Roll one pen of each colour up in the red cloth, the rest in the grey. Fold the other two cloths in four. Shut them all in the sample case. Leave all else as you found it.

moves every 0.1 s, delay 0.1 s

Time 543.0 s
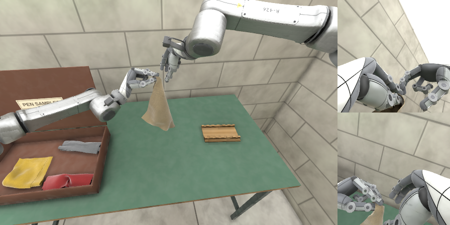C543 R495571381464593511485482597048t513518634i526583636m507582635r489544570e603528333 L485577383599500516513560421000t517456635i527445636m505450635r489454560e378578300

Lt503477491
Lt503477491
Lt503477491
R501499498 Lt503477491
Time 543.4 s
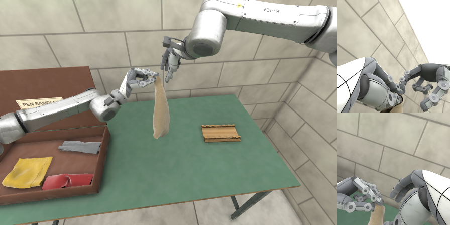C543 R495571381464593511485482597049t513518634i525583635m507583635r489543571e603528333 L485577383599500516513560421000t517456635i527445636m505450635r489454560e378578300

Lt503477491
Lt503477491
R500499499 Lt503477491
R501498499 Lt503477491
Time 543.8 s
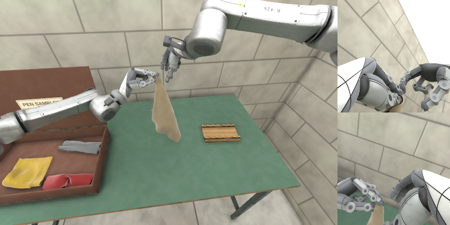C543 R495571381464593511485482597049t513518634i525583635m507583635r489543571e603528333 L485577383599500516513560421000t517456635i527445636m505450635r489454560e378578300

R503496499500500501500 Lt503477491
R508494499499499503500 Lt503477491
R514492499498499505500 Lt503477491
R521492499497499507500 Lt503477491
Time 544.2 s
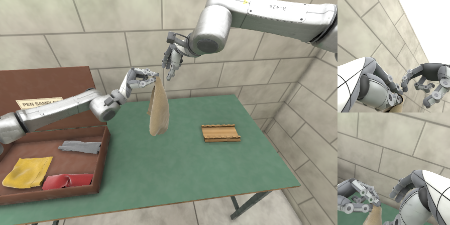C543 R497569381461592510484483597049t513518634i525583635m507583635r489543571e605528332 L485577383599500516513560421000t517456635i527445636m505450635r489454560e378578300

R526495499496499508500 L501499499500500501500t503477491
R528503499496499508500 L502497502497500503500t503477491
R528510498496499508500 L503494505493499506500t503477491
R525516498496499507500e525512481 L503492506490498508500t503477491
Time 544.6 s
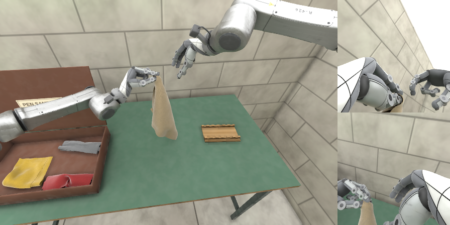C543 R507568381452587504485487598049t513518634i525584635m507583635r489543571e616531325 L485577384599503516512558419000t517456635i527445636m505450635r489454560e378576300

R523519498497499506500e522511482 L502491506488498510500t503477491
R522520498497499506500e520513483 L501491505487497510500t503477491
R522520498497499506500e519513483 L500491503487497511500t503478491
R521522498497499507500 L500492500488497511500t503478491
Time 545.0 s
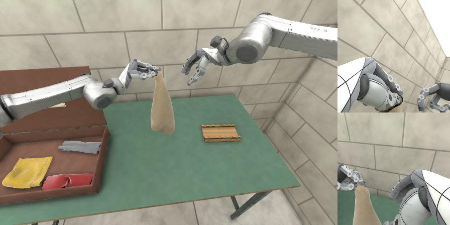C543 R517575381444583499484491598049t513518634i525584635m507583635r489543571e626536318 L486574387597519518508543410000t517456635i527445636m505450635r489454560e376567301

R518524497497499507500 L498492498488497511500t503478491
R513527497496500506500 L497493496488496511500t503478491
R508528497497500506500 L495494494488496511500t503478491
R503530497497500506500 L493495492488496511500t503478491
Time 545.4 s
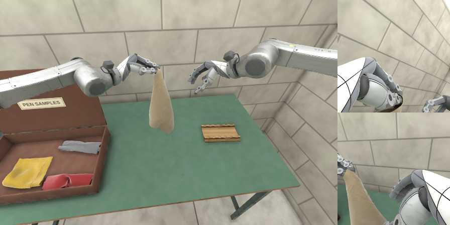C543 R523585380437577495484494599049t513518634i525584635m507583635r489543571e632542312 L484571387591537517507527404000t517456635i527445636m505450635r489454560e374558300

R501530496497500506500 L492495490488496511500t503478491
R500530496497500505500 L491496488488495511500t503478491
R499529496497500505500 L490495487489495511500t503478491
R499526496497500505500 L490496487491496510500t503478491
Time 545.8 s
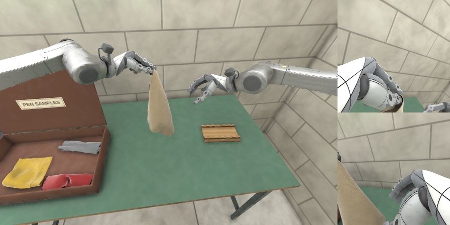C543 R524598379431571491484497599049t513518634i525584635m507583635r489543571e634550311 L481570383584553515511510401000t517456635i526445636m505451634r489454560e372550299

R499522496498500504500 L491497487492497509500t502478491
R499517497499500503500 L493498490494497507500t502478491
R500512498499500502500 L494498493496498505500t502478491
L497499495t502478491
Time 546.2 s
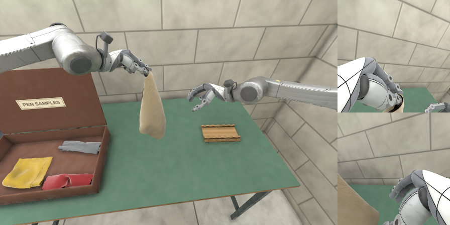C543 R523606378427567489484500599049t513518634i525584635m507583635r489543571e634557310 L477569378576563513516501401000t517456635i526445636m505451634r489454560e371542297

L499500497499500501500t502478491
Lt502478491
Lt502478491
Lt502478491
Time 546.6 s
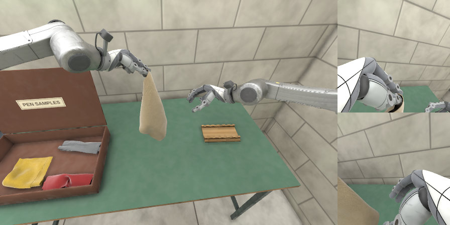C543 R523606378427567488484500599049t513518634i525584635m507583635r489543571e634558310 L476569378575564512516500401000t517456635i527445636m505451634r489454560e371540297

Lt503478491
R499500498 Lt503478491
R498500498 Lt503478491
Lt503478491
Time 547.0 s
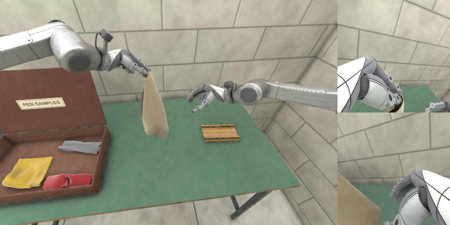C543 R523606378427567488484500599049t513518634i525584635m507583635r489543571e634558310 L476569378575564512516500401000t517456635i527445636m505451634r489454560e371540297

Lt503478491
Lt503478491
Lt503478491
Lt503478491
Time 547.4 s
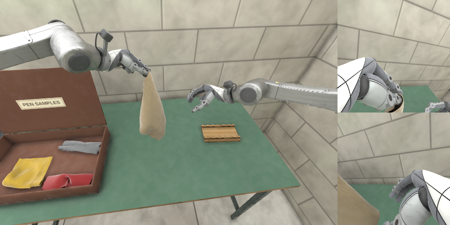C543 R523606378427567488484500599049t513518634i525584635m507583635r489543571e634558310 L476569378575564512516500401000t517456635i527445636m505451634r489454560e371540297

Lt503478491
Lt503478491
Lt503478491
Lt503478491
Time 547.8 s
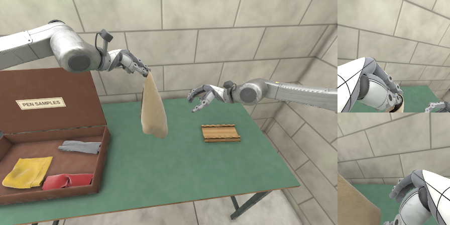C543 R523606378427567488484500599049t513518634i525584635m507583635r489543571e634558310 L476569378575564512516500401000t517456635i527445636m505451634r489454560e371540297

Lt503478491
Lt503478491
Lt503478491
Lt503478491
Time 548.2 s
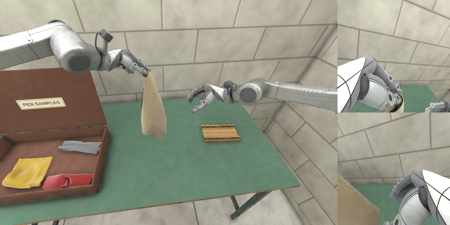C543 R523606378427567488484500599049t513518634i525584635m507583635r489543571e634558310 L476569378575564512516500401000t517456635i527445636m505451634r489454560e371540297

Lt503478491
Lt503478491
Lt503478491
Lt503478491
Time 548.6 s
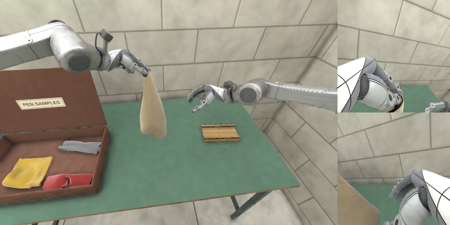C543 R523606378427567488484500599049t513518634i525584635m507583635r489543571e634558310 L476569378575564512516500401000t517456635i527445636m505451634r489454560e371540297

Lt503478491
Lt503478491
Lt503478491
Lt503478491
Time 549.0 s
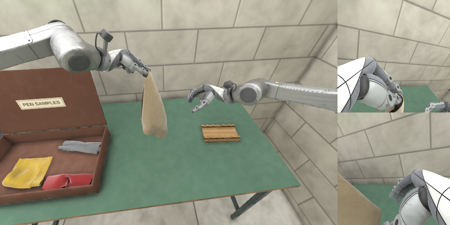C543 R523606378427567488484500599049t513518634i525584635m507583635r489543571e634558310 L476569378575564512516500401000t517456635i527445636m505451634r489454560e371540297

Lt503478491
Lt503478491
Lt503478491
Lt503478491
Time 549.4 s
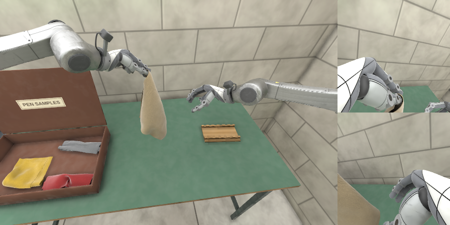C543 R523606378427567488484500599049t513518634i525584635m507583635r489543571e634558310 L476569378575564512516500401000t517456635i527445636m505451634r489454560e371540297

Lt503478491
Lt503478491
Lt503478491
Lt503478491
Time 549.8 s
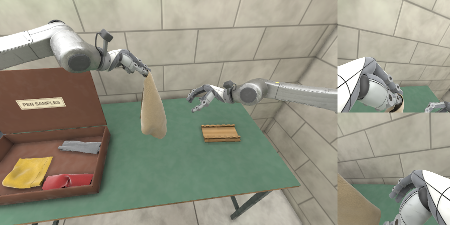C543 R523606378427567488484500599049t513518634i525584635m507583635r489543571e634558310 L476569378575564512516500401000t517456635i527445636m505451634r489454560e371540297

Lt503478491
Lt503478491
Lt503478491
Lt503478491
